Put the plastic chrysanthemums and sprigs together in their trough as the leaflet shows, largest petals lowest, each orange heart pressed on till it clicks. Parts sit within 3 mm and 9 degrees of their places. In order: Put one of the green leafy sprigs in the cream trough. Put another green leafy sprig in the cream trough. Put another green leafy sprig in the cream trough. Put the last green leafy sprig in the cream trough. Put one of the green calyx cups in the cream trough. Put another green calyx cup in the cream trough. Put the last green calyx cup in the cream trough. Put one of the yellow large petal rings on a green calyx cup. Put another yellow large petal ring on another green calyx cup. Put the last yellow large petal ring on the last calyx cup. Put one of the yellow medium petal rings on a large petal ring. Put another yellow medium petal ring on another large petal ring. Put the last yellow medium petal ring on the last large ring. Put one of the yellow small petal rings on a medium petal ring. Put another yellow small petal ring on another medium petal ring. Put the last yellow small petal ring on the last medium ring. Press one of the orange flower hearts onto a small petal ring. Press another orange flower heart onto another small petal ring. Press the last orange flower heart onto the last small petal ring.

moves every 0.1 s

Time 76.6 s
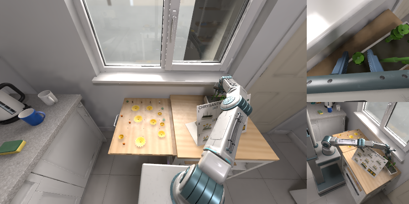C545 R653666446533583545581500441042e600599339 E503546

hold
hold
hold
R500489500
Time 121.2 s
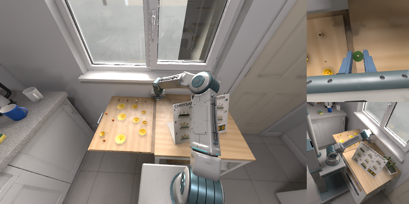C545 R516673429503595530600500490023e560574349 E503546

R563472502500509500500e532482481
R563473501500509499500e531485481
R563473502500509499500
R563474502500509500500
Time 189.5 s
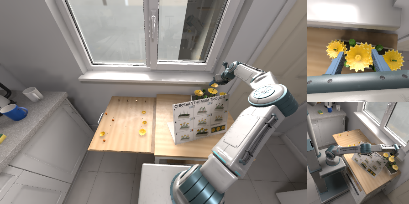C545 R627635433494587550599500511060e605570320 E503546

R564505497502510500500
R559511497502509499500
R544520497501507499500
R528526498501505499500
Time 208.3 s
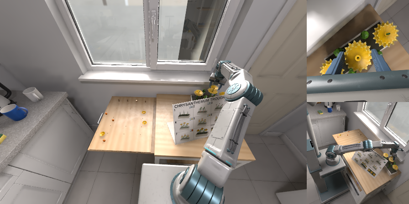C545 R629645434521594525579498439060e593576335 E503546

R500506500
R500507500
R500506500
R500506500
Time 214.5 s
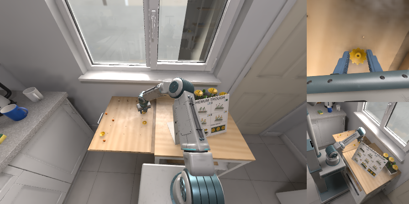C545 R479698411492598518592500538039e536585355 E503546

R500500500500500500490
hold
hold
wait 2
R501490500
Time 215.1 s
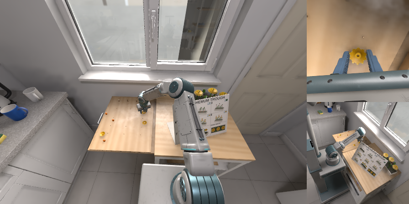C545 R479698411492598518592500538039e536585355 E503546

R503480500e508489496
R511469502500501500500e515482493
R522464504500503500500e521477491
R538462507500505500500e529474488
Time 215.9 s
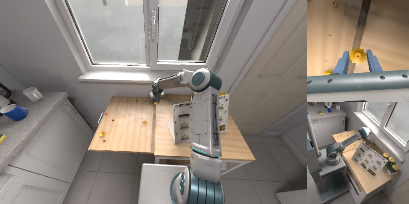C545 R510672418494598519596501526039e556569346 E503546

R560474511500508500500e533489485
R561475512500508500500e531491485
R561475512500508500500e528492486
R561476512500507499500e526495487
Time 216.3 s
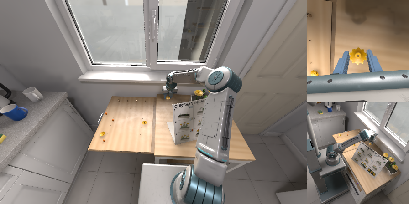C545 R535661423496598520599501515039e569564340 E503546

R561475512500507499500e525497488
R561476512500508500500e523500489
R561476512500508500500e521502491
R561477512500508500500
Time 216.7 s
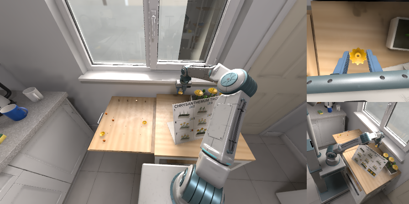C545 R561651428499598520600500504039e579564335 E503546

R561477513500507500500
R562478513500507500500
R561480512500507499500
R558485511500508499500
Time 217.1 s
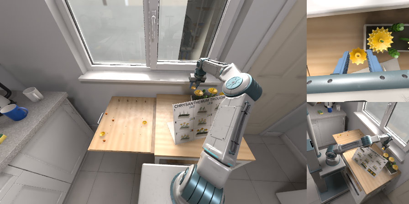C545 R584643433500598520600501495039e586567334 E503546

R553491511500507500500e511522507
R539505508500505500500e510522508
R525517505e508518506
R511521503500501499500e504513504
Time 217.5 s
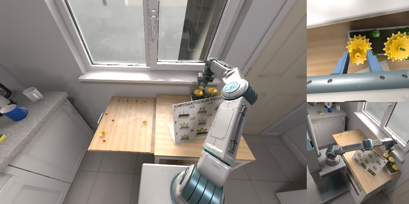C545 R602645436502598519599500488039e590576337 E503546

R504518501
R500511500
hold
R500500500
R500500500
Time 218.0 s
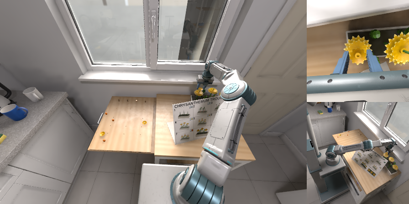C545 R602649436502598519599500487039e590578338 E503546

hold
R500502500
R500504501
R500506502
R499505502
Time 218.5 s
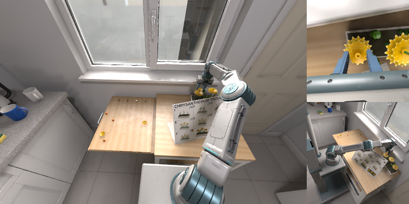C545 R602650437502598519599500487039e590579339 E503546

R500504502
R500503502
hold
R500501501
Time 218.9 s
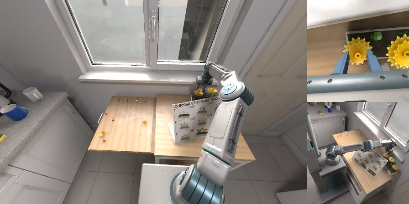C545 R602652437502598519599500487039e590580339 E503546

R500502501
R500505500
R500507500
R500507500
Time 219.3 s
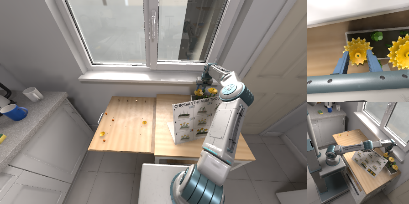C545 R602654437502598519599500487039e590581339 E503546

R500505500
R500506500
R500506500501501500511
hold
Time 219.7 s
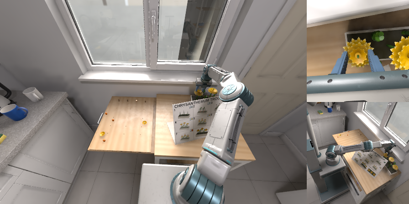C545 R602656437503598520599500487050e591581339 E503546

R500501500500500500500
R500500500
hold
hold
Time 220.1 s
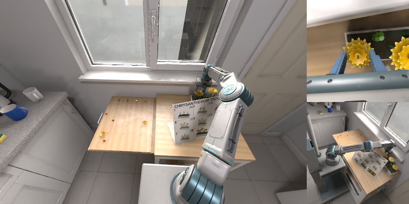C545 R602656437502598520599500487050e591581339 E503546

R500490500
R499480499
R492473497501501500500
R482475494501502500500
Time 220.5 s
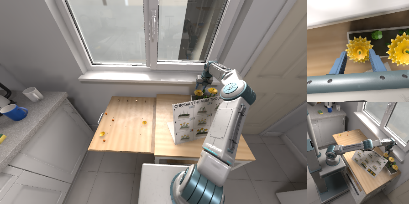C545 R601650437503598520599500486050e590578338 E503546

R466484488502504500500
R452495483503505499508e490464482
R442504479504506499500
R439510479504507499500
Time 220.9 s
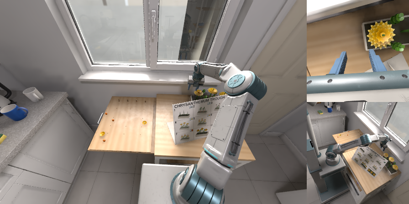C545 R579647430506597525598500478050e585564332 E503546

R438513478504507499500
R437514478504507499500
R439515478505507499500e464479497
R439515478505507499500e462483499
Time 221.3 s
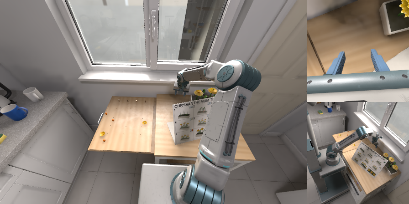C545 R553653420510595531595500469058e570552329 E503546

R440516476504507499500
R440516474504506499500
R441517473505506499500
R443518472505506498500
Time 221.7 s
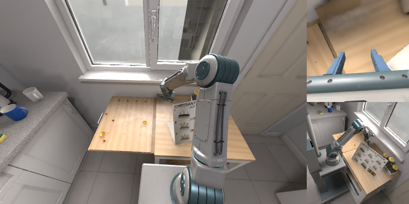C545 R528660409515592536592500460058e551547329 E503546

R443518471505506498500e450498499
R444519470505506498500e452502500
R445520469505507498500
R445522469504506497500
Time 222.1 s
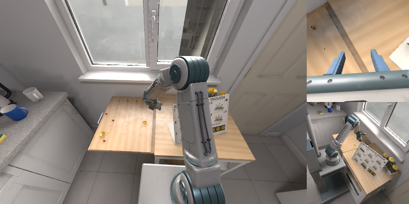C545 R508667398521589540589500454058e530547329 E503546

R447526470504506497500
R451528473504505498500
R462531479504504498500
R474533485503503499500
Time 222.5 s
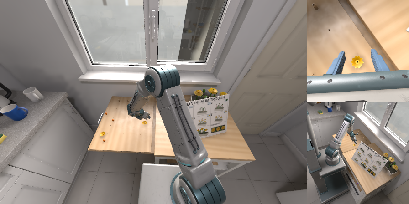C545 R486681386528585544585500447058e510555330 E503546

R488530493e481522510
R496522498500500500500e492516509
R500512500
R500504499
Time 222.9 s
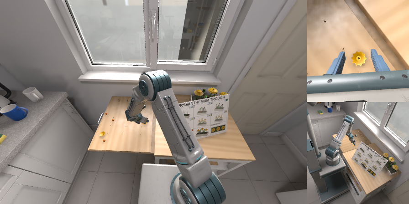C545 R484689384528585544584500446058e504562333 E503546

hold
hold
R500509501
R500517501
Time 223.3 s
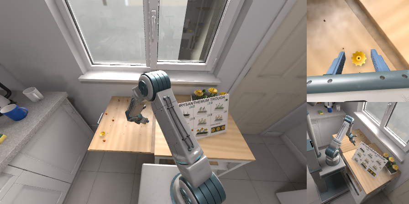C545 R484691385528585544584500446058e504562334 E503546

R500520500
R500516500
R500510500
R500505500
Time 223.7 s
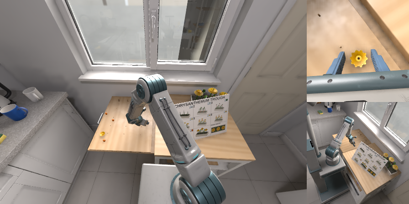C545 R484697385528585544584500446058e501567336 E503546

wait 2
R500500500500500500460
R500500500500500500460
R500500500500500500460
hold
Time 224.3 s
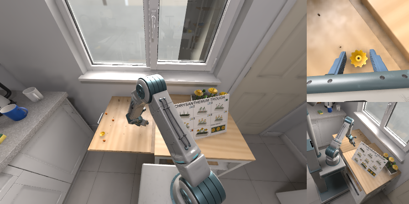C545 R484697385528585544584500446039e501568336 E503546

R500500500500500500460
R500500500500500500490
R500500500500500500490
R500499500500500500490
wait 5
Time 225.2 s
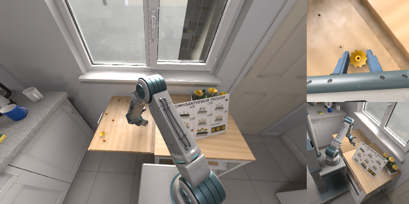C545 R484697385528585544584500446039e501568336 E503546

R501490500
R503479500
R512469504500502500500
R525465509500503500500
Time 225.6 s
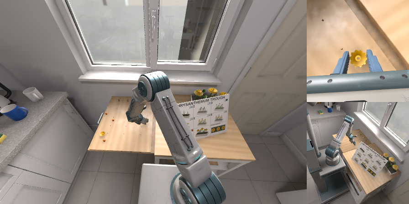C545 R485692385528585544584500446039e504562333 E503546

R541465515499504500500
R553468519499505500500
R559472522500506500500e540480497
R560476523500506500500
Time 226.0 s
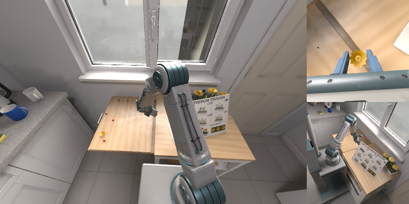C545 R506676393531585542580500440039e519552331 E503546

R561478523500506500500
R561478523500507500500
R561478522500507500500
R563479521500506500500
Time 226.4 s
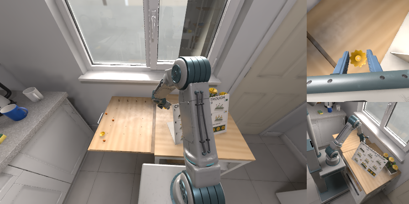C545 R532667403535586538574500433039e533547329 E503546

R563479519500506500500
R563479518500506500500e536496497
R563479517500506500500
R564479516500506500500
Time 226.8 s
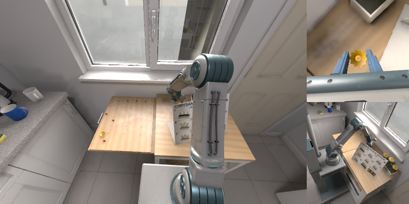C545 R558658411538586535568500427039e548546328 E503546

R564479514500505500500
R564479513500505500500
R565479512501505500500
R565480512501505499500e532507497
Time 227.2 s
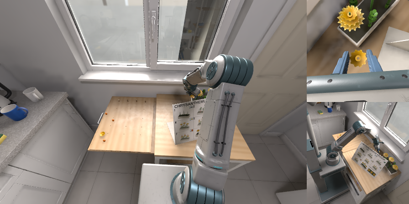C545 R585650417540586532562500422039e560546326 E503546

R564480511500505499500
R565482511500506500500
R565482512501506500500
R566484512501505499500
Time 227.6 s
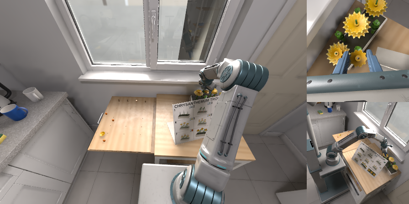C545 R613642422542586529556500417039e573551327 E503546

R566486513500505499500
R566490513500505499500e532531510
R564496513501505499500
R560502512501504499500
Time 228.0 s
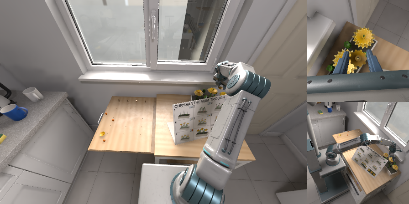C545 R640638427545586525549500413039e586564331 E503546

R545513510501503499500
R529522507
R514523504500501499500
R505519502
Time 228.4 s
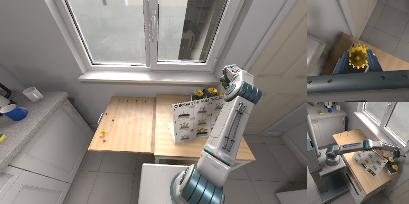C545 R654645430546585524546500411039e592577336 E503546

R500511501
R499505500
hold
hold
R500501500
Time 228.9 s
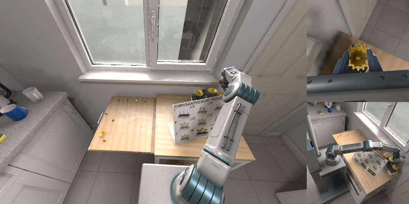C545 R655648430546585524546500411039e592579337 E503546

R501503500
R501505500
R502506500
R502505501
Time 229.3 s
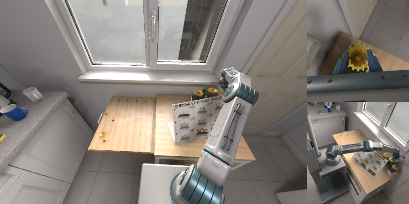C545 R655650430546585524546500411039e593580337 E503546

R502503501
R501502501
R501501500
R501502500
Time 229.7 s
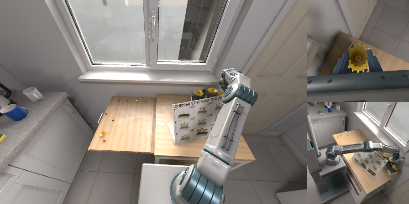C545 R656651431546585524546500411039e593581338 E503546

R501502500
R500503500
R499505500
R499506500
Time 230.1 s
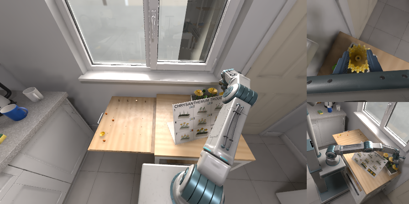C545 R656652431546585524546500411039e593581338 E503546

R500506500
R500505500
R500506500
R500505500500500500510
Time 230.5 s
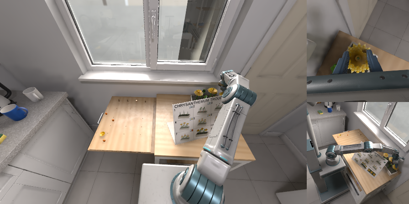C545 R656655431546585524546500411039e593582338 E503546

hold
hold
hold
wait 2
R499490500
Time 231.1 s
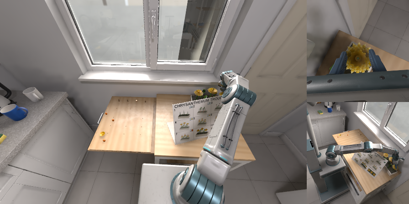C545 R656656431546585524546500411049e593583338 E503546

R498479499
R491468497500498500500
R481465495500495501508
R464469491499490501500e492457477
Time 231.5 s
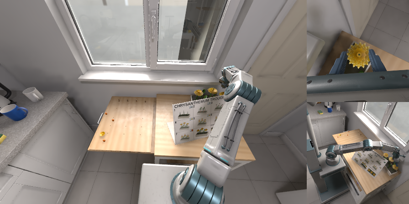C545 R653646430546585525548500412049e591574335 E503546

R449477487499485502500
R438486485498483502500
R434492484498482502500
R432498485498481502500
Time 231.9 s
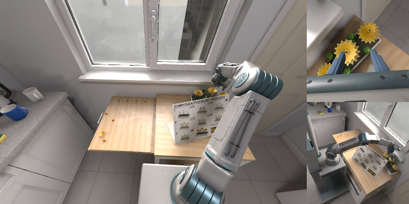C545 R628637424537587534568500427057e585555324 E503546

R432500484498481502500
R432501484498481502500e487477480
R431502485498480502500
R432503484497480502500
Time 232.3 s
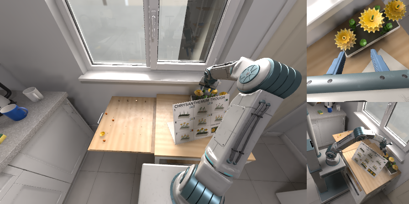C545 R600637417524588540586500449057e578544315 E503546

R432503484497481502500
R431504485497481501500
R432504485497481501500e489491492
R432505484497481501500
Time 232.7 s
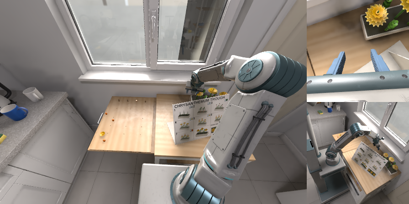C545 R571638410512590542597499474057e572538311 E503546

R433505484497481501500
R431505484497481501500
R432506484497481501500
R433507484497481501500e491501507
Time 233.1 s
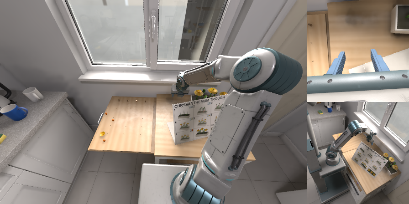C545 R542640403500592540600500502057e566536310 E503546

R433508484497481500500e491503510
R434509483497481500500e488504513
R434511482498481500500e486505515
R434512481498481500500e484507517
